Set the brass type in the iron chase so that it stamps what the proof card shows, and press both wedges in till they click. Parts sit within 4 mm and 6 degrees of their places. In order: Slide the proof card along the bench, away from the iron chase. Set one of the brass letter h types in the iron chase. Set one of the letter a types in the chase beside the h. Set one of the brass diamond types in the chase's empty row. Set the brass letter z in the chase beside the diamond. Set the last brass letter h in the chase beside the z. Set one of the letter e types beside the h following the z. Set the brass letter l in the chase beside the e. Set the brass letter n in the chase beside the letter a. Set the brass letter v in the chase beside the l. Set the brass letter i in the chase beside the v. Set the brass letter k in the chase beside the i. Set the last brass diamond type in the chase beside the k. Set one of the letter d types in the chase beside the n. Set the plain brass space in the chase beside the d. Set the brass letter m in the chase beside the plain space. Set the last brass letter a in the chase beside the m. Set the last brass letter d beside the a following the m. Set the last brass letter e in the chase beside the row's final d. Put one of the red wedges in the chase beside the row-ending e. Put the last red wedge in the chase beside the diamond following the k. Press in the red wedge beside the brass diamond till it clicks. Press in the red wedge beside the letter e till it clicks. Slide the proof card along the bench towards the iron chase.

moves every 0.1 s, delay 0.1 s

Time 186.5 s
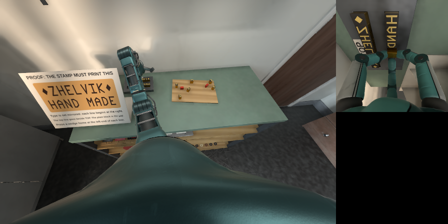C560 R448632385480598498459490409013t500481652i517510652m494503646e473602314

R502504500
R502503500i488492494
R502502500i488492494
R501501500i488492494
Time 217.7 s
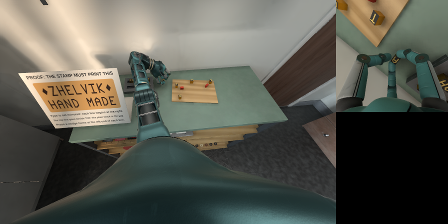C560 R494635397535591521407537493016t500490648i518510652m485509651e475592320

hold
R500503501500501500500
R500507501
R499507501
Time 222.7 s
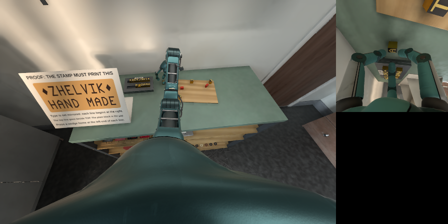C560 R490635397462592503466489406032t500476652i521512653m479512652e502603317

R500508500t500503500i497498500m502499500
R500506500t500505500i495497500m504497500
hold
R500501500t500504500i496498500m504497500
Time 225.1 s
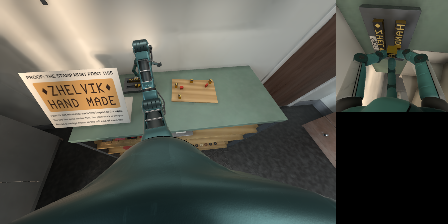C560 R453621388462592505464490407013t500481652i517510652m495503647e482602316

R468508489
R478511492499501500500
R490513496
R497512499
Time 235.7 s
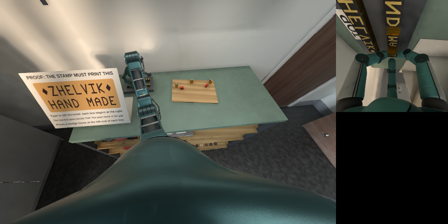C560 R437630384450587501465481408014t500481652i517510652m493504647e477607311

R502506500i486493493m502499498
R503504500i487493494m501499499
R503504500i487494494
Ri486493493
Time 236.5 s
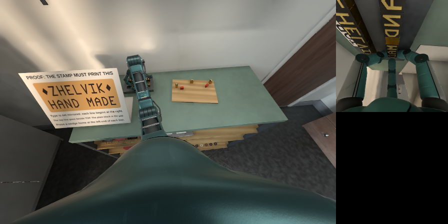C560 R438634384450587501465481408014t500482652i517510652m494504647e478609310

Ri487494494
Rt500507497i490495496
Rt500502499i496498499
Rt500499500i501500500
Rt500499500i501501500m499501500
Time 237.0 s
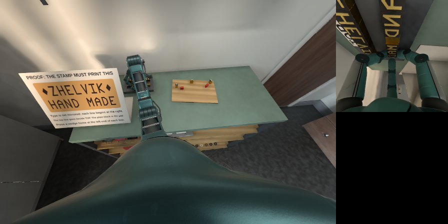C560 R438634384450587501465481408014t500481653i517510652m494504647e478609310

Rt500499500i502501500m498501501
Rt500498500i502501500m497502501
Rt500497500i504502500m496502501
Rt500497499m497502500
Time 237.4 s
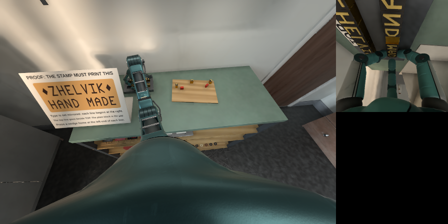C560 R438634384450587501465481408019t500478653i519511652m492505647e478609310

Ri504503500
Ri504502501
Ri504502501
Rt500501500i504502501
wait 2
R500493500i504502502
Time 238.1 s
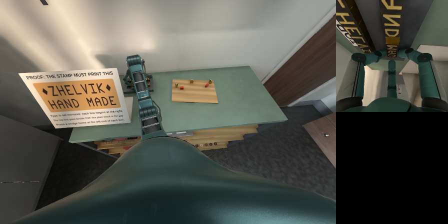C560 R438634384450587501465481408024t500477652i521512651m489506647e478609310

R501485500499501501500
R505480503498505503500t500499501i500500501m497502502
R511481505495510505500i497498500m494504504
R518485509492516508500t500499500m492505504
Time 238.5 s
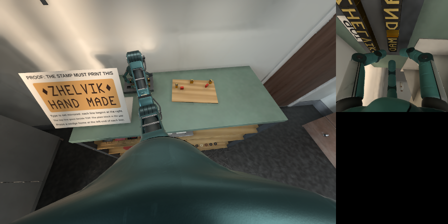C560 R439628385448585502461478410027t500476652i524514653m488507648e478607312

R524490511489522511500m493504503
R528493513487526513500m495503502
R531494514486527513500
R532496514486528513500m498501501
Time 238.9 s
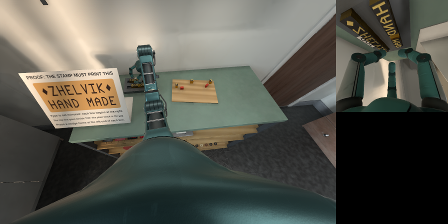C560 R449624389436577508441457432031t500476652i521512653m480511652e484604315

R532497513486529513500
R532498513486529513500
R531498513486528512500
R532499513486529512500
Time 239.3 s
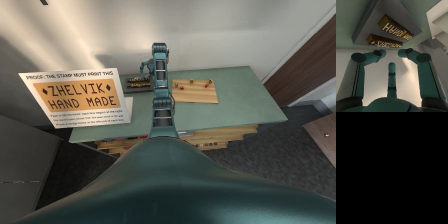C560 R462622395428566522431434471032t500476652i521512653m479512652e493602318

R533500512486529512500
R534501511486529512500
R534500511486529512500
R533501511487529512500
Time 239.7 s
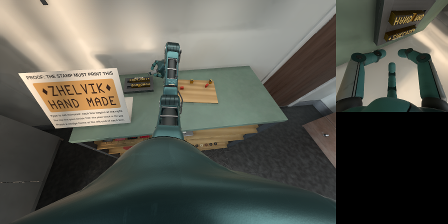C560 R476622401430559540441421514032t500476652i521512653m479512652e501599319

R534501511487529512500
R534501510486529512500
R535501509486529512500
R535502507487529512500
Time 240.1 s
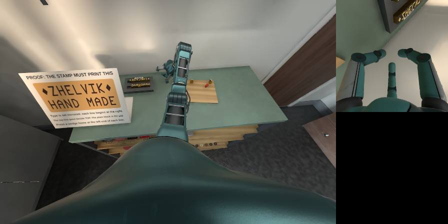C560 R491622406440557556469419550032t500476652i521512653m479512652e509596320

R536501506487530512500
R535501505487530512500
R535502504486529511500
R536503501486529511500
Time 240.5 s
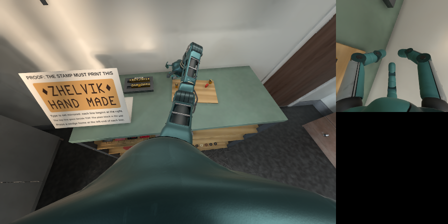C560 R507623408457560568510429569032t500476652i521512653m479512652e516594320

R536502499486529512500
R535502496485529511500
R536501494485529511500
R535501491484529511500
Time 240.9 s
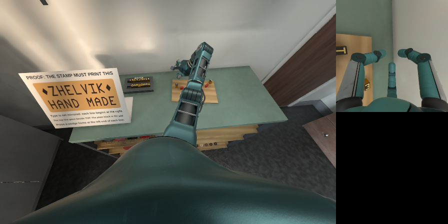C560 R522624407476569568550449570032t500476652i521512653m479512652e523590320

R534501489484528510500
R531500488485525509500
R528500487486523508500
R522502488488519506500
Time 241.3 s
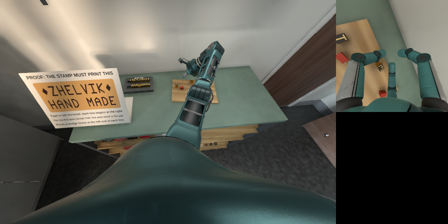C560 R536625402490581558580473553032t500476652i521512653m479512652e529586319

R516505490491514505500
R508510494495507503500
R503511498
R501508500
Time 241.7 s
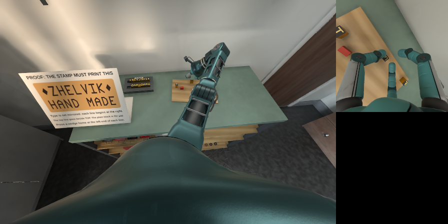C560 R542628399493586550590483541032t500476652i521512653m479512652e533584318

hold
R500500500
hold
hold
R499504500
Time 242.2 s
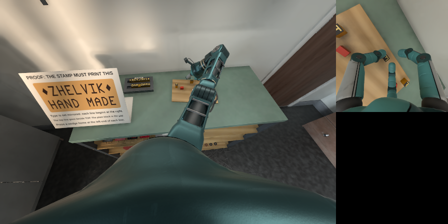C560 R542629399494586550590483541032t500476652i521512653m479512652e533584318

R499508500
R499511500500500499500
R500511500
R500509500
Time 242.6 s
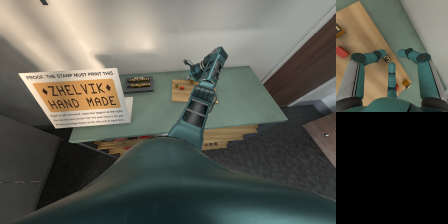C560 R542633399494586550590482541032t500476652i521512653m479512652e533585318

R500507500t500502500i497498500m502499500
R500505500t500504500i495497500m504498500
R500503500t500504500
Rt500504500i496498500m504498500
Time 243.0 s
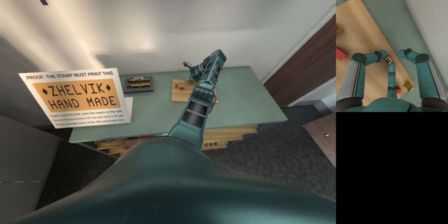C560 R542635399494586550590482541027t500478652i518511653m481511653e532586318

Rt500501500i498499499m503499499
R500500500t500504498i494496497m507496497
Rt500508496i490494494m511494494
Rt500509495i490494494m512493493
Rt500510496i492495496m513493494
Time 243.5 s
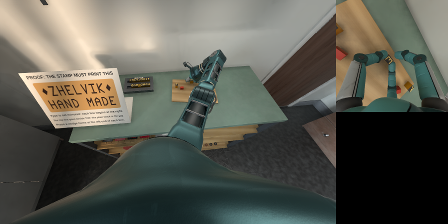C560 R542636399494586550590482541019t500480652i512507650m483510652e532586318

hold
R500497500i498499500
R500493500
R500485500
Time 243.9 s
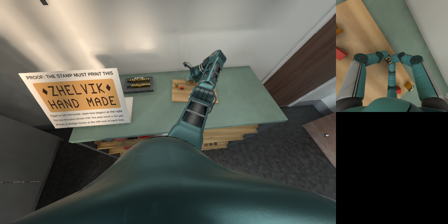C560 R542635399494586550590482541012t500480652i504502646m483510652e532586318

R499479500500501500500
R495475501498504499500i499500499m513492493
R489476502495507497500t500510496
R480482504492514494500
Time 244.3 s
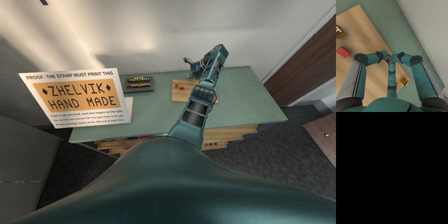C560 R542628399496587549590482539012t500480652i504502647m483510652e532585318

R473491505489520492500
R468496504489525491500
R468497503492528491500
R467499500495530492500
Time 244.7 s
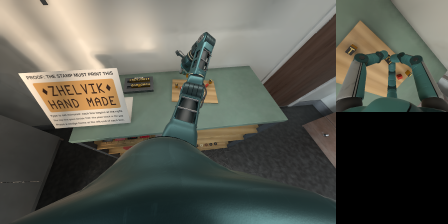C560 R532623400517592535596476517012t500481652i504502646m483510652e521585323

R467500499497531493500
R467501499500531494500
R467502498503532495500
R467502497505532496500
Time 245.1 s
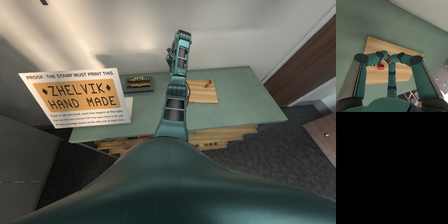C560 R519623400538591518591467476012t500481652i504502646m483510652e506589324

R467503497507531497500
R468506496509531497500
R469509496511530498500
R472511496512527499500
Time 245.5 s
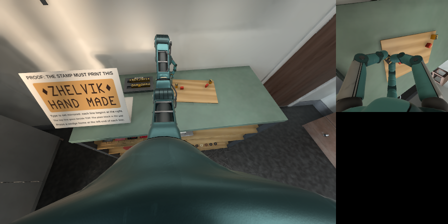C560 R506624398548587506568467435012t500481652i504502646m483510652e493593323

R475512496512523499500
R480513496510518500500
R485514497508513500500
R492514499505507500500
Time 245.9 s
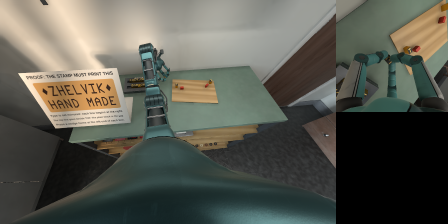C560 R495629397550586503542479412012t500481652i504502646m483510652e484599319

R497513499
R500507500
hold
Ri501500500m513491493
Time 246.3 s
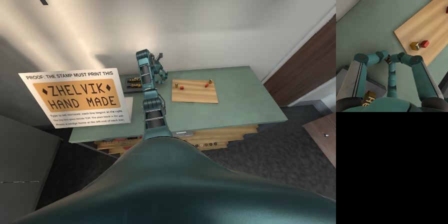C560 R493634396551586504536483408012t500481652i504502646m483510652e483602317

hold
R500501500
R501504500
R501506500500499500500i499500500m512491493
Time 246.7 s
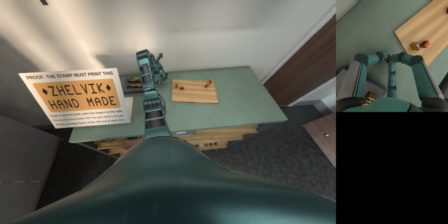C560 R493634397551586504536483408012t500481652i504503646m484510652e483602317

R501507499
R500506499
R500504500
R500502501
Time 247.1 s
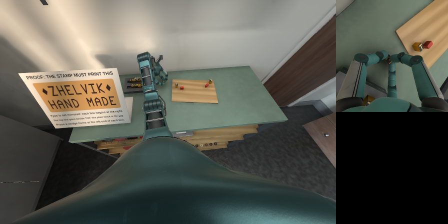C560 R493637396551586504537483409012t500481652i504502646m483510652e483603316

R500501500
hold
Rm512491493
Rm512491493
Rt500508497m509494495
Rt500503499m503498499
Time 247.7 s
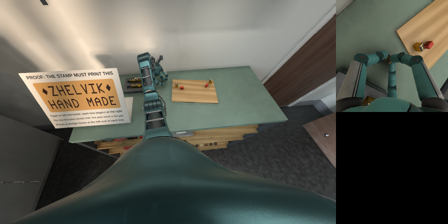C560 R493638396551586504537483409012t500481652i504502646m484510652e483603316

Rt500499500i501500500m499500500
Rt500499500i501501500m499501500
Rt500498500i502501501m499501500
Rt500498500i503502501m498501500
Rt500497500i503502501m497502500
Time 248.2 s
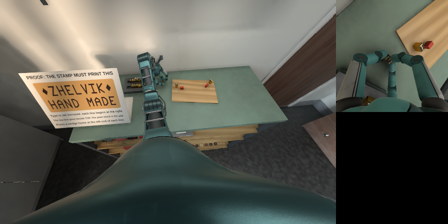C560 R493638396551586504537483409017t500478653i505503646m481511652e483603316

Rt500498499
Rt500499500i507504502m499501500
Ri510506504
Ri511506504
Ri508505503
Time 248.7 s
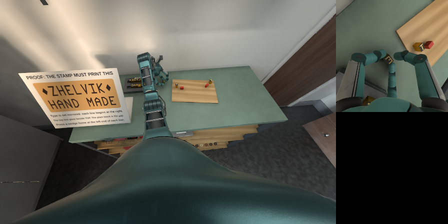C560 R493638396551586504537483409026t500476652i514508649m479512652e483603316

Ri505503502
hold
Ri502501501
R500499500
R500493500
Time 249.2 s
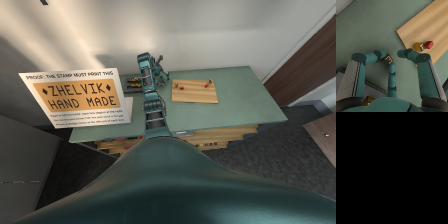C560 R493638396551586504537483409031t500476653i520512652m479512652e483603316

R500486500
R499480500498497501500
R499478500494493502500
R500482500490487504500
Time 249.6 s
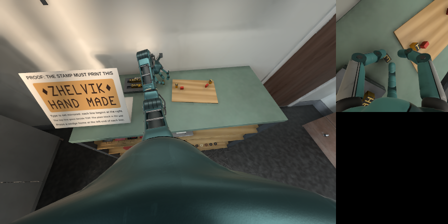C560 R493633396550586504538482409031t500476653i521512652m479512652e483601317

R500489499488482506500
R499496499487477508500
R498499499488475509500
R498500500490474510500
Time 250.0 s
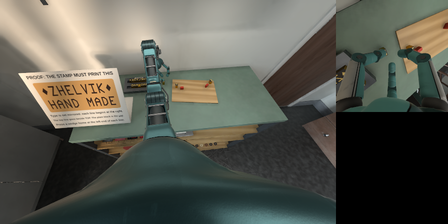C560 R492628396543590502561473426031t500476653i521512652m479512652e487595321

R498500500491473512500
R499500501493473513500
R499500501496474514500
R498500501498477515500
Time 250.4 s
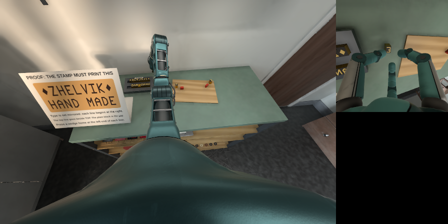C560 R491628396527596504588477459031t500476653i521512652m479512652e494589324

R498500502500480514500
R498503501500485512500
R498506500501489509500
R499509500501494505500
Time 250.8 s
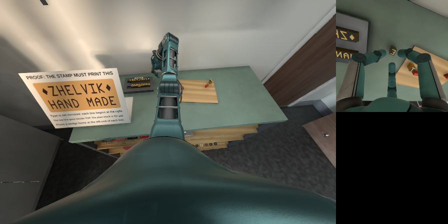C560 R490628397506600508599495487031t500476653i521512652m479512652e501585326

R500511500500498502500
R500508500
hold
hold
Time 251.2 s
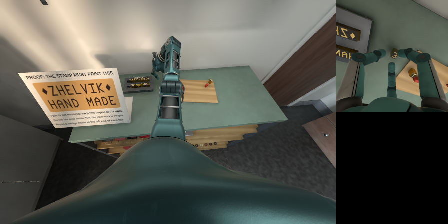C560 R489632397501600508600500493031t500476653i521512652m479512652e502585326

hold
R500504499
R501508499
R501511500
R500510500
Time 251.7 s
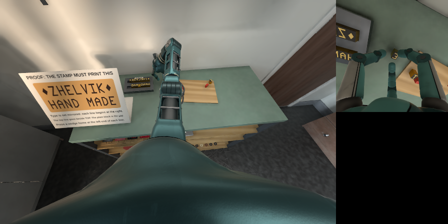C560 R489634397501600508600500492031t500476653i521512652m479512652e502586326

R500509500
R500507500t500503500i498499500m502499500
R500505500t500505500i496498500m504498500
R500504500t500505500
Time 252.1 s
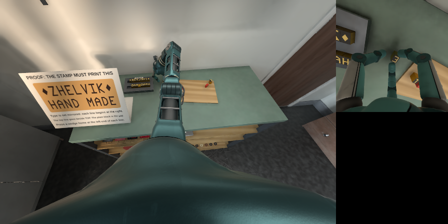C560 R490638397501600508600500492031t500476653i521512652m480512652e502587325

Rt500504500i496498500m504498500
Rt500502499i497498499m503498499
Rt500504497i493496496m507496496
Rt500507496i488493494m512493494
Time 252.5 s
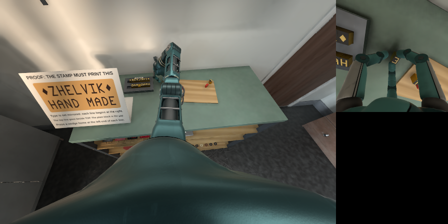C560 R490639397501600508600500492023t500482652i518510653m482510653e502587325

Rt500508496i487493493m513493493
hold
Rt500502499
hold
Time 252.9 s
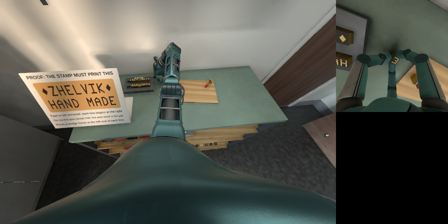C560 R490639397501600508600500492016t500490648i517510652m483510652e502587325

R500499500
R500496500
R500492500
R500485500
R498479499
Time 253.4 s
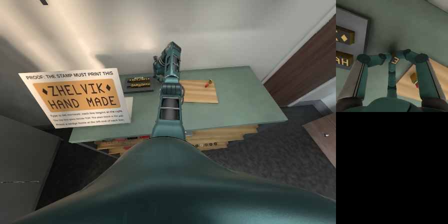C560 R490637397501600508600500492016t500490648i517510652m483510652e502587325

R490474499500499500500
R479473497499498500500
R463477493499496500500
R449483490499494499500
